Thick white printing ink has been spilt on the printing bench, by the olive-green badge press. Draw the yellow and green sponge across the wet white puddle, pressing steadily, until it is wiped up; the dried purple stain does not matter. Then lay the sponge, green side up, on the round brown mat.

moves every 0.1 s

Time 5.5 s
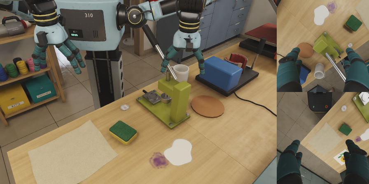C539 R439583382500600500599500488112t519434631i519566631m481566631r481434631e381542431 L539594397500600500401500512112t519566631i519434631m481434631r481566631e562553469

R499499502 L499499502
R499497501 L499497502
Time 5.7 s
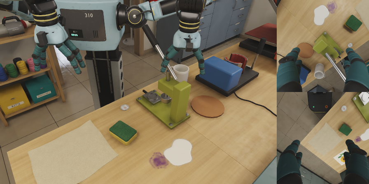C539 R439583382500600500599500488112t519434631i519566631m481566631r481434631e381542431 L539594397500600500401500512112t519566631i519434631m481434631r481566631e562553469

R499491501e502492500 L499490502e500491499
R499482501e501483500 L499481501e500482499
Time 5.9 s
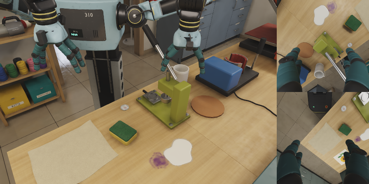C539 R439582382500600500599500488112t519434631i519566631m481566631r481434631e382542431 L539593397500600500401500512112t519566631i519434631m481434631r481566631e562552469

R498473502e501475500 L499472501e500474499
R498467502e503472500 L499467502e499471498
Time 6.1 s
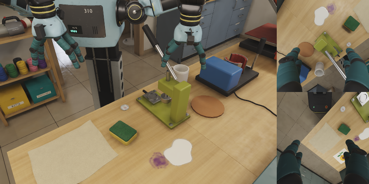C539 R439577382500600500599500488112t519434631i519566631m481566631r481434631e381537431 L539588397500600500401500512112t519566631i519434631m481434631r481566631e562548469

R498467502e503472500 L499468502e499471499
R499469502e503473500 L499470502e500472499
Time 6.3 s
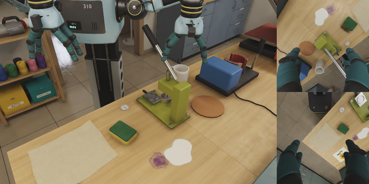C539 R439572382500600500599500487112t519434631i519566631m481566631r481434631e382532431 L539583397500600500401500512112t519566631i519434631m481434631r481566631e562543469

R500472502e502474500 L499472501e500473499
R500476501e501475499 L499475501e500474499
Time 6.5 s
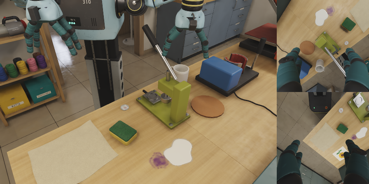C539 R439568382500600500599500487112t519434631i519566631m481566631r481434631e382528431 L539579397500600500401500512112t519566631i519434631m481434631r481566631e562538469

R499482501e500478499 L499481501e501478500
hold
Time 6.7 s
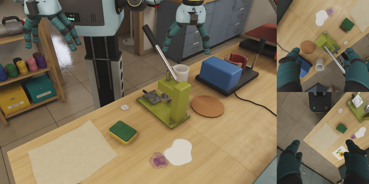C539 R439564382500600500599500488112t519434631i519566631m481566631r481434631e382524431 L539575397500600500401500512112t519566631i519434631m481434631r481566631e562534469

hold
hold
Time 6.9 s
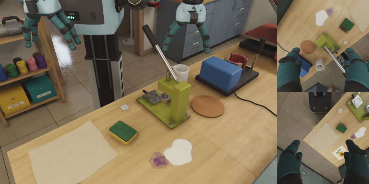C539 R439563382500600500599500488112t519434631i519566631m481566631r481434631e381522431 L539574397500600500401500512112t519566631i519434631m481434631r481566631e562533469

hold
L499499502
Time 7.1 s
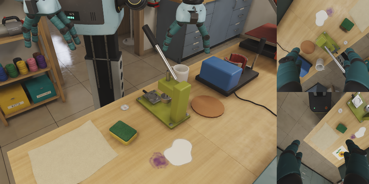C539 R439563382500600500599500488112t519434631i519566631m481566631r481434631e381522431 L539574397500600500401500512112t519566631i519434631m481434631r481566631e562533469

L500501502500498501500
L501504502500496502500
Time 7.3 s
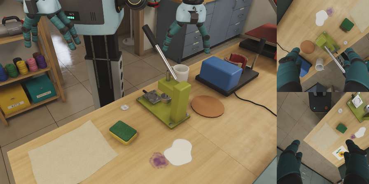C539 R439563382500600500599500488112t519434631i519566631m481566631r481434631e381522431 L539574397500600500401500512112t519566631i519434631m481434631r481566631e562533469

L502510501499492505500e505514502
L502516500499489507500e506520500
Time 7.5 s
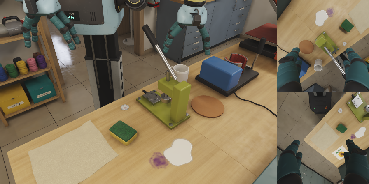C539 R439563382500600500599500488112t519434631i519566631m481566631r481434631e381522431 L539576397497600500400497508112t519566631i519434631m481434631r481566631e562534469

L499522497500486509500e508529499
L494527495501484511500e507533494
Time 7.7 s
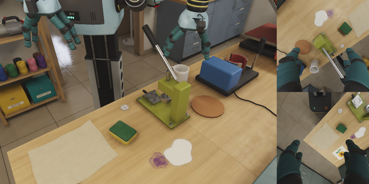C539 R439563382500600500599500488112t519434631i519566631m481566631r481434631e381522431 L539580396490600499400490498112t519566631i519434631m481434631r481566631e564538470

L486531491502483512500e506537488
L476533486504483512500e503538481
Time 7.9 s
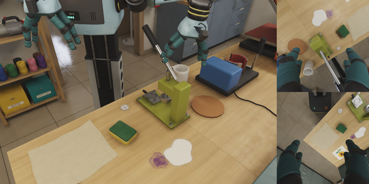C539 R439563382500600500599500488112t519434631i519566631m481566631r481434631e381522431 L537586394483599499402483488112t519566631i519434631m481434631r481566631e565544469

L466533482505485511500e499536473
L457531479505487509500e496535467
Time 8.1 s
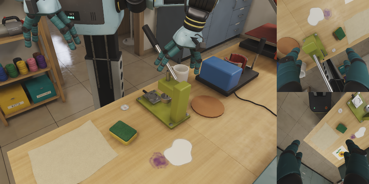C539 R439563382500600500599500488112t519434631i519566631m481566631r481434631e381522431 L531592391477597501405478479112t519566631i519434631m481434631r481566631e565550464

Re501499500 L450526477505489506500e491526462
Re502499501 L445521476504491502500e487516458
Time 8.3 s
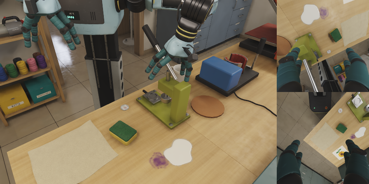C539 R439563382500600500599500488112t519434631i519566631m481566631r481434631e381522431 L523596387473596502407475472112t519566631i519434631m481434631r481566631e564556459

L444514476503492498500e484505453
Re503500501 L446508477502493493500e480494453
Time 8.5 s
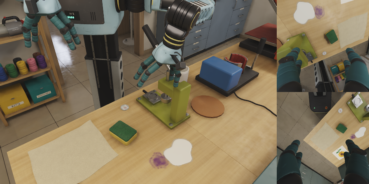C539 R439563382500600500599500487112t519434631i519566631m481566631r481434631e381521431 L516598384473596503408476468112t519566631i519434631m481434631r481566631e561558451

Re504500500 L454502480501493490500e479485458
Re502504498 L463498482499493487500e479478463
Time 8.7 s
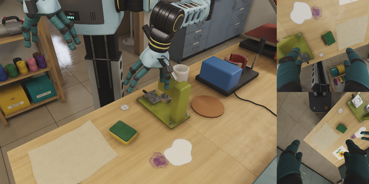C539 R439563382500600500599500487112t519434631i519566631m481566631r481434631e381521431 L506599379480598504408483464112t519566631i519434631m481434631r481566631e558556444

L474495484497493486500e480475470
L483493486495493486500e482473477
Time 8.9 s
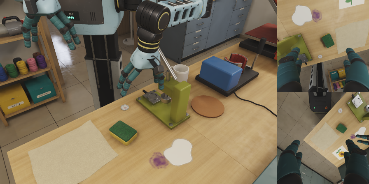C539 R439563382500600500599500488112t519434631i519566631m481566631r481434631e381522431 L502599376489599502409490460112t519566631i519434631m481434631r481566631e554552438

L490492488495493487500e484474483
L495492491495494489500e487478488
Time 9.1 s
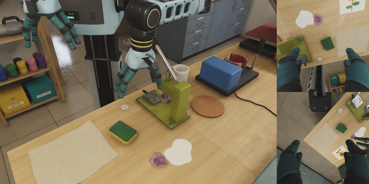C539 R439563382500600500599500488112t519434631i519566631m481566631r481434631e381522431 L501598374496600499410496457112t519566631i519434631m481434631r481566631e552547435

L498493494496495491500e490483492
Le494490495
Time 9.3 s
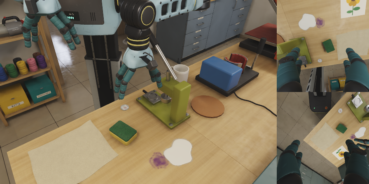C539 R439563382500600500599500488112t519434631i519566631m481566631r481434631e381522431 L501597373501600496411499454112t519566631i519434631m481434631r481566631e550544434

L500497499
hold
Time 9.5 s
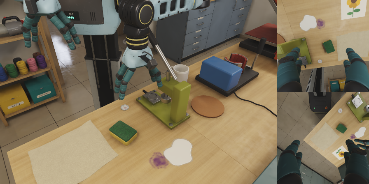C539 R439563382500600500599500488112t519434631i519566631m481566631r481434631e381522431 L501596372502600496411500454112t519566631i519434631m481434631r481566631e550543433

hold
hold
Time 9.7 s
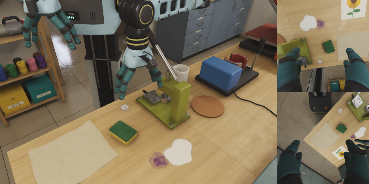C539 R439563382500600500599500488112t519434631i519566631m481566631r481434631e381522431 L501596372502600496411500454112t519566631i519434631m481434631r481566631e550543433

hold
hold
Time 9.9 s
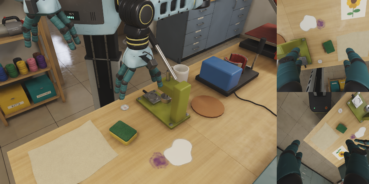C539 R439563382500600500599500488112t519434631i519566631m481566631r481434631e381522431 L501596372502600496411500454112t519566631i519434631m481434631r481566631e550543433

hold
L498499502
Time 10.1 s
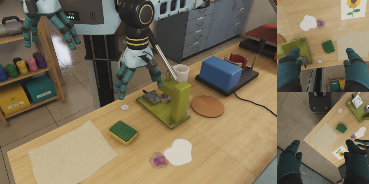C539 R439563382500600500599500488112t519434631i519566631m481566631r481434631e381522431 L501596372502600496411500454112t519566631i519434631m481434631r481566631e550543433

L498498503
hold
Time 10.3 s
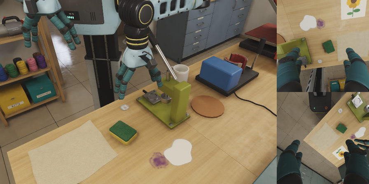C539 R439563382500600500599500488112t519434631i519566631m481566631r481434631e381522431 L501596372502600496411500454112t519566631i519434631m481434631r481566631e550543433

L498499502
hold
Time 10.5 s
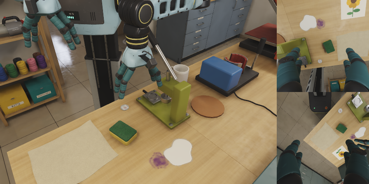C539 R439563382500600500599500488112t519434631i519566631m481566631r481434631e381522431 L501596373502600496411500454112t519566631i519434631m481434631r481566631e550543433

hold
L498501502500499500500
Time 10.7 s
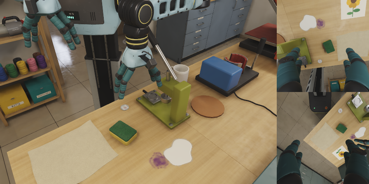C539 R439563382500600500599500488112t519434631i519566631m481566631r481434631e381522431 L500596373502600496411500454112t519566631i519434631m481434631r481566631e549543433

L494512503499496499500
L489526505498492499500
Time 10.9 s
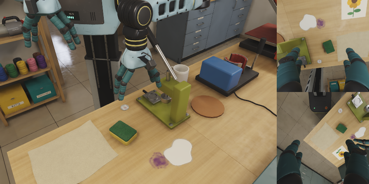C539 R439563382500600500599500488112t519434631i519566631m481566631r481434631e381522431 L500598373503600495413500451112t519566631i519434631m481434631r481566631e549543433

L483540507498488498500
L480549509497485498500
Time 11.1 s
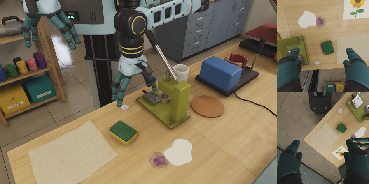C539 R439563382500600500599500488112t519434631i519566631m481566631r481434631e381522431 L497606374504600494416501445112t519566631i519434631m481434631r481566631e549544432

L476555510497484498500e488511485
L474557511496484498500e484511482
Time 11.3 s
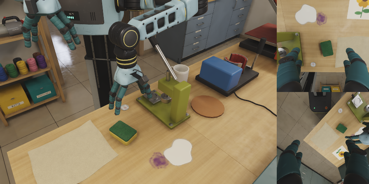C539 R439563382500600500599500488112t519434631i519566631m481566631r481434631e381522431 L493615375506600493422501437112t519566631i519434631m481434631r481566631e547546429

L474555511495484497500
L474551510495485497500
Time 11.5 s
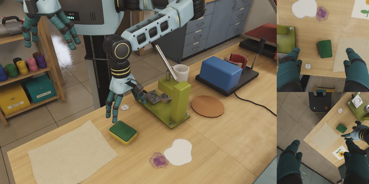C539 R439563382500600500599500488112t519434631i519566631m481566631r481434631e381522431 L489625377509599492428501430112t519566631i519434631m481434631r481566631e544548426

L476544509496487497500
L480537508497489497500
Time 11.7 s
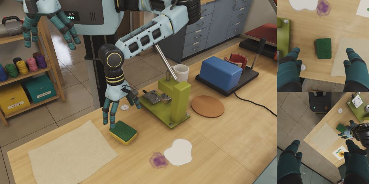C539 R439563382500600500599500488112t519434631i519566631m481566631r481434631e381522431 L485632378512599490434501425112t519566631i519434631m481434631r481566631e540551423

L486524506
hold
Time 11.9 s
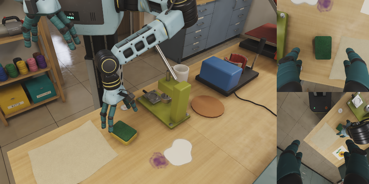C539 R439563382500600500599500488112t519434631i519566631m481566631r481434631e381522431 L483636379514599490437501423112t519566631i519434631m481434631r481566631e537553420

L497503502499499500500
hold
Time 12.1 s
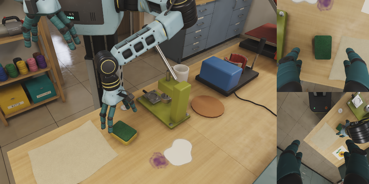C539 R439563382500600500599500488112t519434631i519566631m481566631r481434631e381522431 L483637379514599490437501422112t519566631i519434631m481434631r481566631e537553420

hold
hold
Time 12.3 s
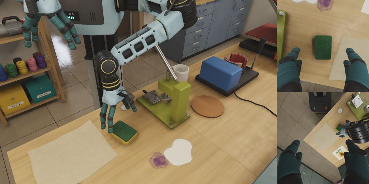C539 R439563382500600500599500488112t519434631i519566631m481566631r481434631e381522431 L483637379513599489437500422112t519566631i519434631m481434631r481566631e537553420

hold
hold
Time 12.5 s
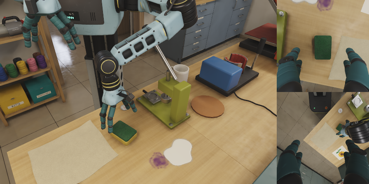C539 R439563382500600500599500488112t519434631i519566631m481566631r481434631e381522431 L483637379513599489437500422112t519566631i519434631m481434631r481566631e537553420

L500499501
hold
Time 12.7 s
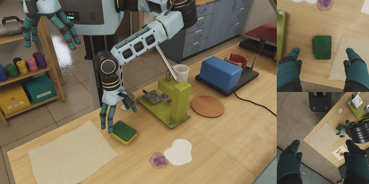C539 R439563382500600500599500488112t519434631i519566631m481566631r481434631e381522431 L483637379513599489437500422112t519566631i519434631m481434631r481566631e537553420

hold
hold
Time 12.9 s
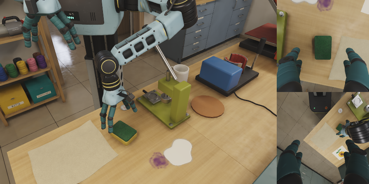C539 R439563382500600500599500488112t519434631i519566631m481566631r481434631e381522431 L483637379513599489437500422112t519566631i519434631m481434631r481566631e537553420

L500508500t500494500i500506500m500506500r500494500
L500517499t500495501i500503501m500503501r500497501
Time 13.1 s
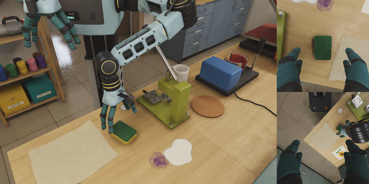C539 R439563382500600500599500488112t519434631i519566631m481566631r481434631e381522431 L483638378513599489437500422110t519563631i519437631m481437631r481563631e537553420

L501526499t500495502i500509503m500509503r500491503
L502530499t500492500i500509500m500509500r500491500
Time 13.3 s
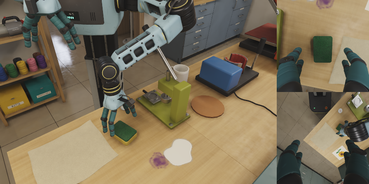C539 R439563382500600500599500488112t519434631i519566631m481566631r481434631e381522431 L483643378514599490437500422105t519561632i519440633m481440633r481560633e536555419

L502530499t500490499i500509499m500509499r500491499
L502527499i500507498m500507498r500493498
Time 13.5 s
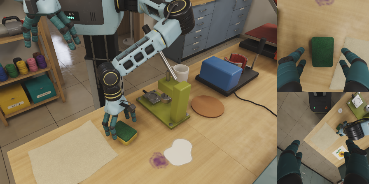C539 R439563382500600500599500488112t519434631i519566631m481566631r481434631e381522431 L484648378514599490437501422091t519553632i519446632m481446632r481554632e535557418

L501522500t500497499i500501499m500501499r500499499
L501517500t500497500i500506500m500506500r500494500
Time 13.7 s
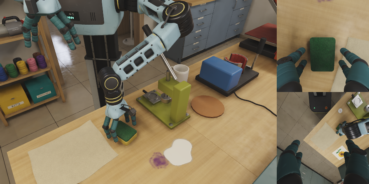C539 R439563382500600500599500488112t519434631i519566631m481566631r481434631e381522431 L484652377514599490437501422087t519551631i519448631m481448631r481552631e534560418

L500510501t500497500i500504500m500504500r500496500
Lt500497500i500505500m500505500r500495500
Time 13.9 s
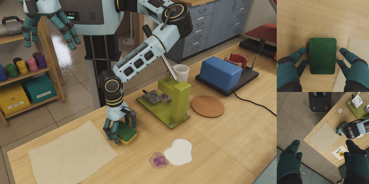C539 R439563382500600500599500488112t519434631i519566631m481566631r481434631e381522431 L484654377514599490437500422082t519549631i519451631m481451631r481549631e533561418

Lt500492500i500511500m500511500r500489500
Lt500498500i500502500m500502500r500498500
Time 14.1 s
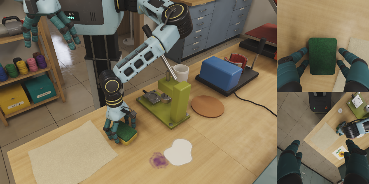C539 R439563382500600500599500488112t519434631i519566631m481566631r481434631e381522431 L484654377513599490437500422078t519547631i519453631m481453631r481547631e533561418

Lt500494500i500508500m500508500r500492500
Lt500491500i500507500m500507500r500493500
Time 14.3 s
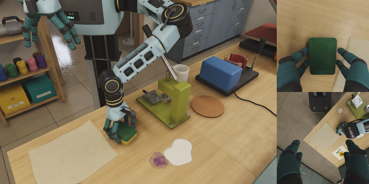C539 R439563382500600500599500488112t519434631i519566631m481566631r481434631e381522431 L484654377513599489437500422070t519543631i519458632m481458632r481542632e533561418

Lt500497500i500504500m500504500r500496500
Lt500493499i500511499m500511499r500489499
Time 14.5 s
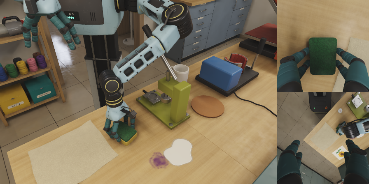C539 R439563382500600500599500488112t519434631i519566631m481566631r481434631e381522431 L484654377513599489437500422062t519539631i519461632m481460632r481540632e533561418

Lt500495500i500504500m500504500r500496500
Li500504500m500505500r500495500
